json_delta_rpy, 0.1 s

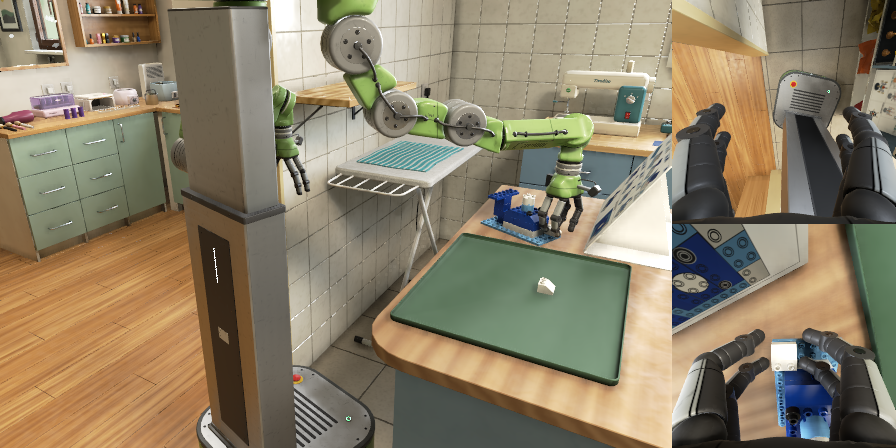R 559 -494 33, 0 0 -100, -99 16 0, 41, tips 19 -29 147, 18 29 146, -18 26 145, -18 -26 146. L 193 199 78, 0 1 -100, 18 -98 0, 126, tips 18 74 147, 18 -74 147, -18 -74 147, -18 74 147. Base. Camera -705 -986 549, 63 68 -38, 73 -69 -1

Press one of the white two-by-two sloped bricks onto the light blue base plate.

{"right": {"position": {"x": 0.2, "y": -0.2, "z": 7.8}, "ring": {"ring_x": 0.0, "ring_y": -1.1, "ring_z": 0.1}}}
